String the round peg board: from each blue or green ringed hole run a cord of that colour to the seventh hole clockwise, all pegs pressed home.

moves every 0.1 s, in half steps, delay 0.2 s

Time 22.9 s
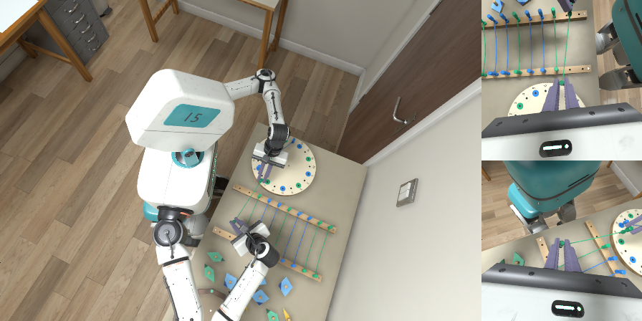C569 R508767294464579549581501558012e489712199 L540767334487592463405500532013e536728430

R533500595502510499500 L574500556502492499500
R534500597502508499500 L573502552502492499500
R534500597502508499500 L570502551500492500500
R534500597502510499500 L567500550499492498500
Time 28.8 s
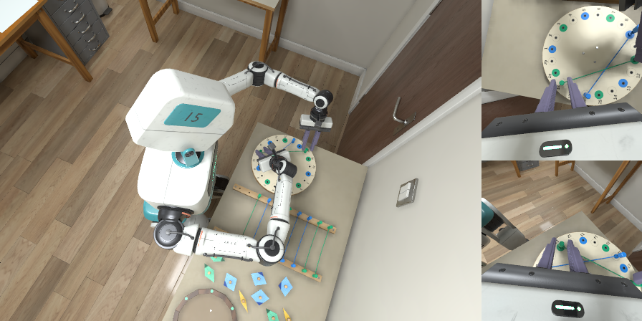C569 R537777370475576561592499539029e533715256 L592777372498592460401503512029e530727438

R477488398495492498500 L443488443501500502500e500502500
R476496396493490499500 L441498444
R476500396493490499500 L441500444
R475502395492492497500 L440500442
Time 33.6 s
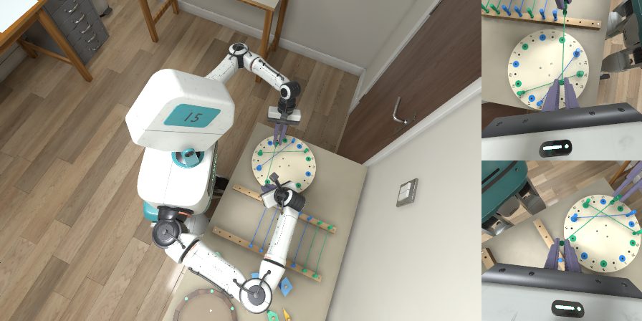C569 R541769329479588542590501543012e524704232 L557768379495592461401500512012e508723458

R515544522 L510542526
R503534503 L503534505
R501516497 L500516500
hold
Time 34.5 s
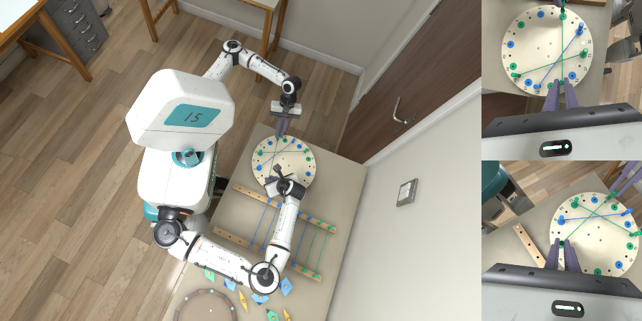C569 R545777336482588543592500540012e528708238 L559777387496592461401501512012e503723460

R500514500 L500512500499500498500
R502516499498500501500 L500516500
R502522499 L501522502
R501530497497500499500 L501530502503500501500
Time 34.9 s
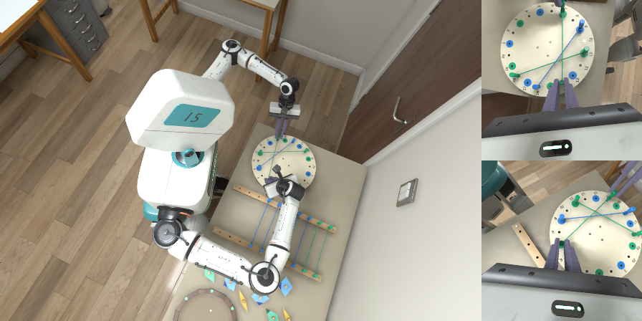C569 R545780336481588543592500540012e528709239 L559779387498592460401503512012e502723460

R501534497497500497500 L501532502504500500500
R501530497 L501532502
L501522502
R501512497496500502500 L501512502
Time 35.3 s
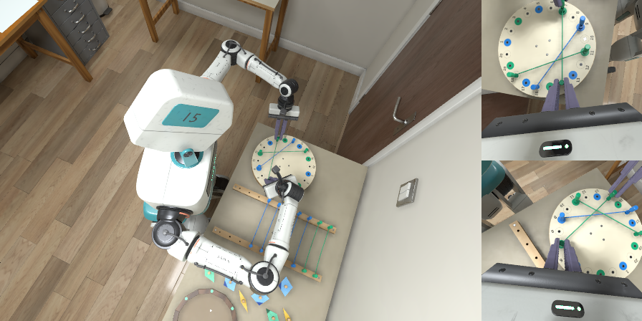C569 R545782336482588544592499540013e528710239 L559781387498592461401504512012e502724460

R501502497499500503500 L501500502501500502500
R501500497 L502498499
hold
hold
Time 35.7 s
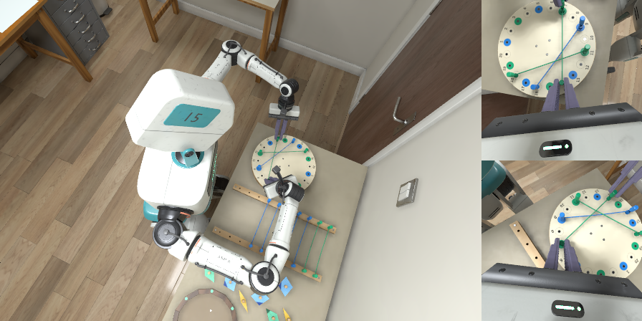C569 R545782336481588544592500540013e528711238 L559781387497592461401502512012e502724460

hold
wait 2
R499500498498500501516 L500498500498498501516
hold
L500498500499500498500
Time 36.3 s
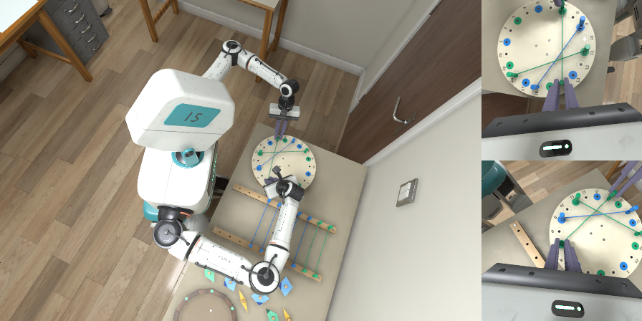C569 R545782336481588543592500540013e528710238 L559781387497592461401502512012e502724460

hold
R500494500 L500496500
R500474500 L499476498e503488501
R498456490502502499500 L499458487500498500500
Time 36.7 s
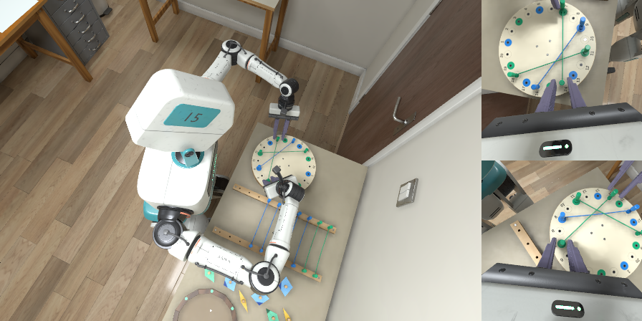C569 R545781335481588543592500540029e528710239 L560781387498592461401503512028e502724460

R489458457503506501500 L492460455501490502500
R479470426505508502500 L487470420501484502500
R474484411507508501500 L483484402500482500500
R472494407505510502500 L483494398500480500500
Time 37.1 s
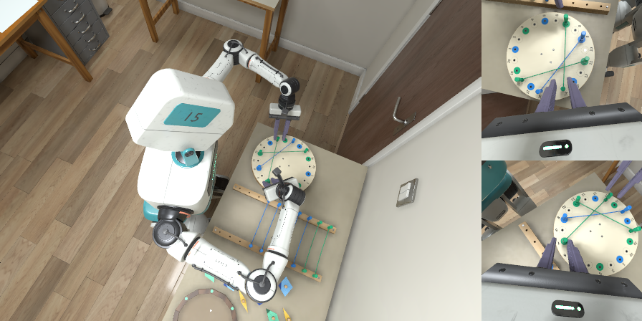C569 R543773327483587546593500536029e522707228 L558773378500592461400502505028e507723458

R472500407506510504500 L481500398499478503500
R471502405506508504500e415506421 L484500399498478501500
R471500405506508504500 L483500398498480501500
R472498407505510502500 L481500398498480501500e568508429
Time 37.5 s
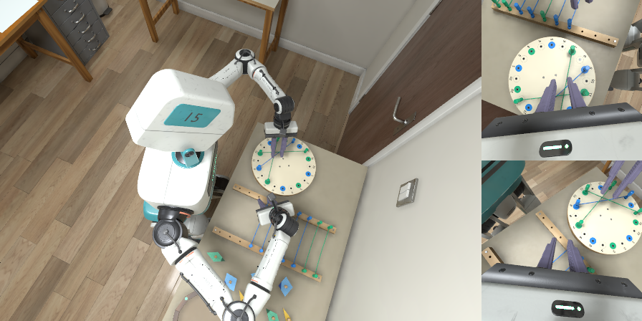C569 R537772306485584552596499529029e504708209 L554772355506592461401502489028e520728448

R472502407505510502500 L482500400501480502500
R472502407506510504500 L482500400500480500500
R474502406506510504500 L484504399498478501500
R473508409503508503500 L484508404498478501500
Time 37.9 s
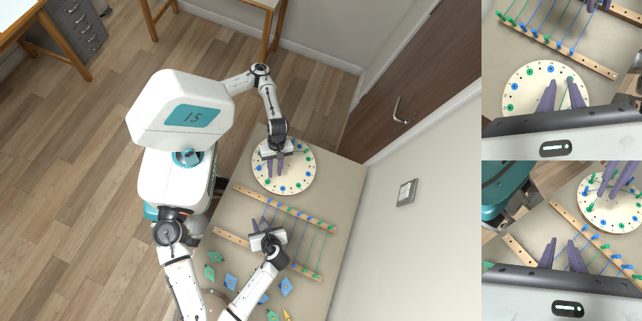C569 R530772285489581557598499521029e482711197 L550772333511592463403501474028e536730430

R476526421503508503500 L485524415498482501500
R482540438503506503500 L489540433498486501500
R491544467 L495546465
R498540490 L498538492
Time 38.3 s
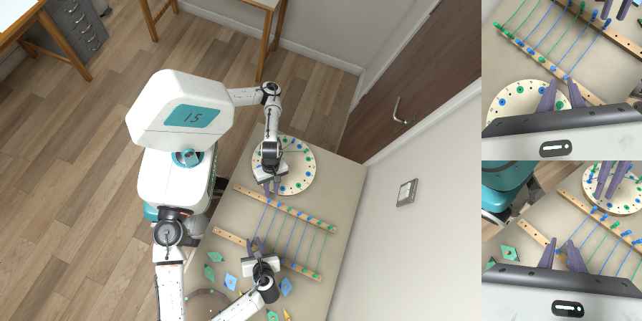C569 R525777268491579561599500515029e465714193 L547777314515592464408500461028e543733411

R500524500 L499522503
hold
L500500500
hold
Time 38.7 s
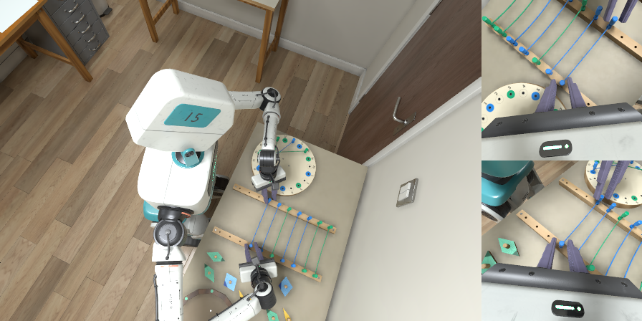C569 R525782266491579561599500515029e465715193 L546782313516592464408500461028e542736411

hold
R500500500500500500471 L500500500500500500472
hold
hold
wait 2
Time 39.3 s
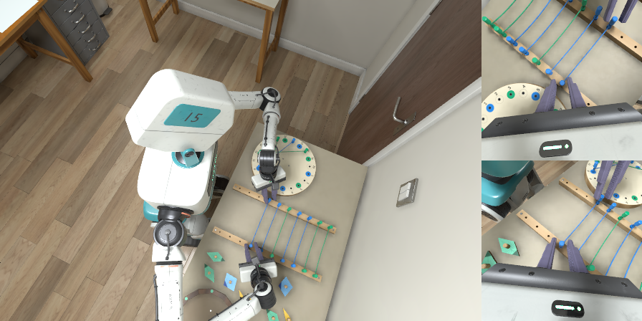C569 R525782266491579561599500515029e465715193 L547782313516592464408500461014e542736411

hold
hold
R500486500 L500486500
R500464500 L500464500
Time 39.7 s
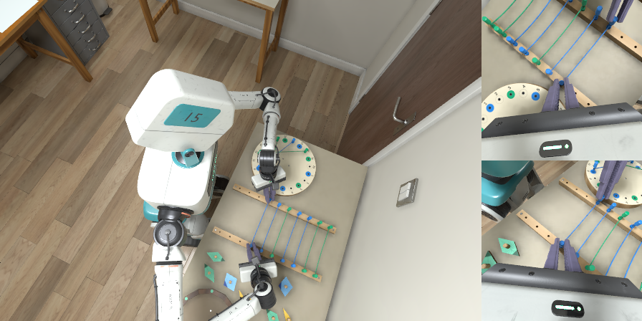C569 R525782266491579561599500515013e465715193 L547782313516592464408500461013e542736411

R501444511 L507444506
R504434527 L520432515
R507444552 L543446531
R507470581e551486510 L563472546
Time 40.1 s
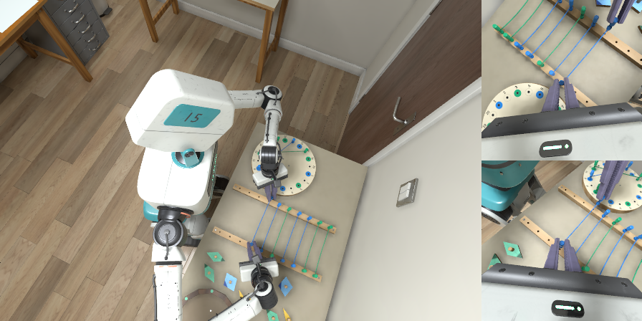C569 R525771269491579560599500514013e465713193 L548771314516592464408500461013e544731411

R510490597e568488513 L574490554
R513496600e577490519 L575496551
R514500597e581488526 L570500547
R515500599 L564502543
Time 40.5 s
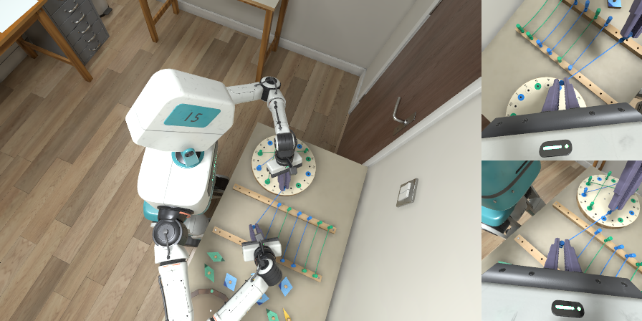C569 R527767289490579560599501515013e480711196 L564767325515592464408500461013e541728420

R517500598 L561500542
R519500597 L558500539
R521500598 L556500536
R523500597 L554500535
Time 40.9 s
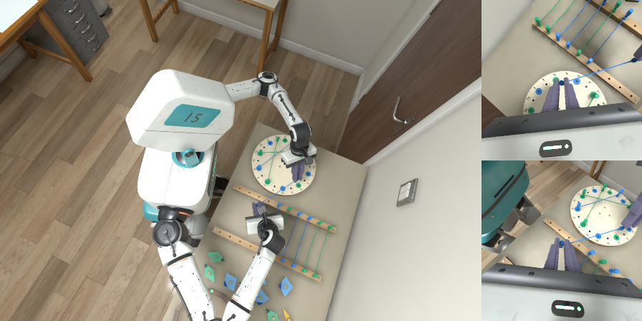C569 R531767310490579560599501515013e499708205 L577767334515592464408500461013e539728425

R525502596 L551502534e497490508
R525504596 L546504534
R525514588 L540514530
R523530578 L535530523
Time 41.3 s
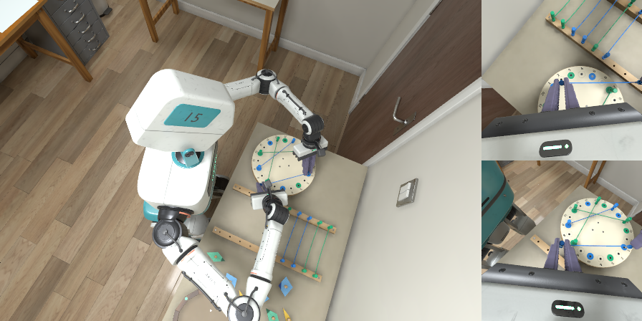C569 R536768332490579560599501515013e517706221 L589768342515592464408500461013e538726426

R517540552 L524538513
R509542520 L509540505
R503530501 L501528502
L500512500
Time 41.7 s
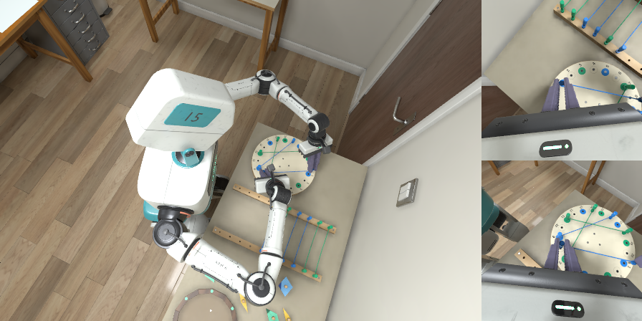C569 R539775344490579560599501515013e524709232 L594775345515592464408500461013e538730427

hold
hold
hold
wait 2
R500502500 L500502500502500495500
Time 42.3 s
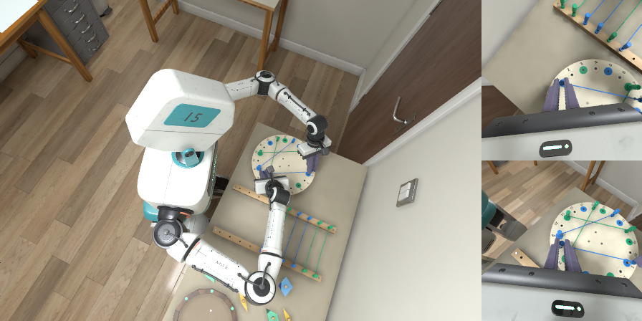C569 R539777343491579560599500515013e524710232 L594777345516592464408500461013e537730427

R499506498501500502500 L500504500503500492500
R499506498 L500506500502500495500
R500506500 L500506500
R500508500 L501508502
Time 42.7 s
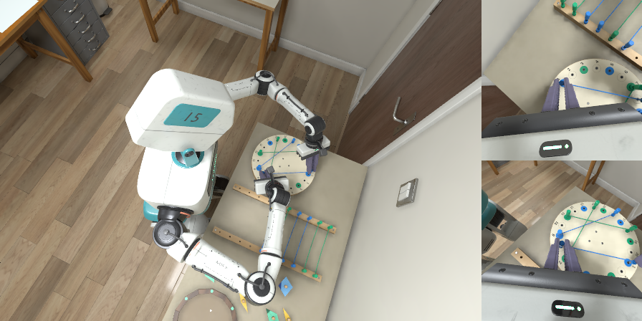C569 R539778343490579561599501515013e524711231 L594778345519592465408504461013e537731428

R500512500498500501500 L501512502
R499518498 L501518502
R499530498 L501522502
R498540496494500501500 L501528502503500501500
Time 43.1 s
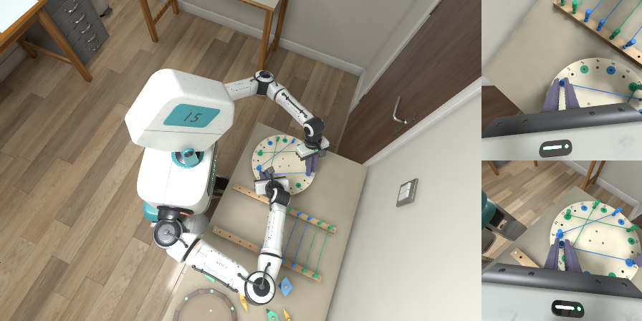C569 R539778344490579561599501515013e524711232 L594780345519592465408504461013e536732428

R500548491489500501500 L501532502
R499544489 L501532502
R500538487 L501526502503498503500
R500524487493500503500 L501512502
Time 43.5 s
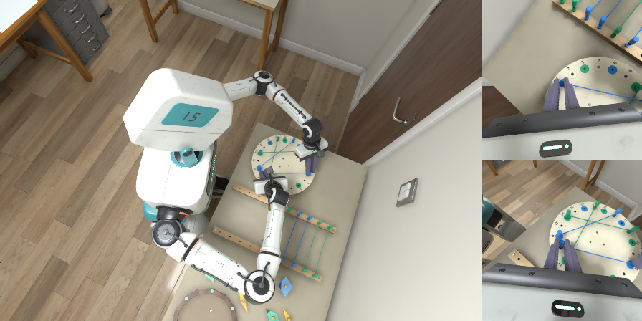C569 R539780345491578562599500515013e525713232 L594782345520591465408505461013e536733428

R500514487495500503500 L501500502501500502500
R501512488 L501498502
hold
hold
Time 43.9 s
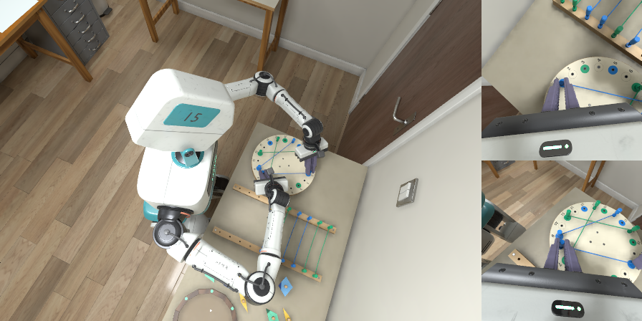C569 R539780344490577563599501515013e524713232 L594782345519592465408504461013e536733428

R501502493
R500492496496500502500
R500490500509500500500
R499492503522500501500
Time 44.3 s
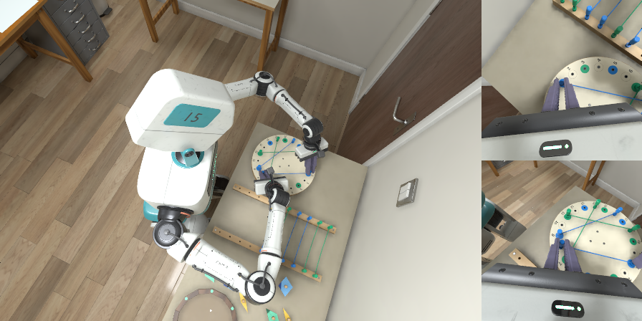C569 R539779344490579561599502514013e525712232 L594782345519592465408504461013e536733428

R497496499528500503500
R499498498526500503500
R500500500516500501500
hold
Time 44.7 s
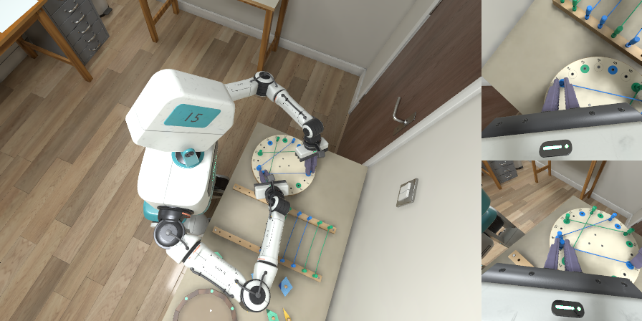C569 R539778344489566574599500515013e519721225 L594782345519592465408504461013e536732428

hold
hold
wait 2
R499504498
R499510498497500499500
